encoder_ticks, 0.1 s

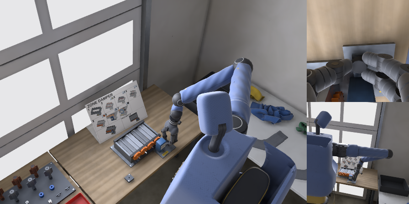R joints 82 71 -119 121 -50 -15 -35, 504 -398 37, 3 17 -98, -98 22 0, 14, tips 0 -20 175, 15 16 176, -15 17 177. Torso joints 900. Base. Camera -164 689 1736, 42 -55 -72, -76 -64 5
2982,2859,692,3428,1478,1879,1649,14,0,-20,175,15,16,176,-15,17,177,900,0,0,2048

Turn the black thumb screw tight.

2970,2869,701,3439,1491,1854,1740,0,0,6,162,15,-1,169,-15,-2,169,900,0,0,2048
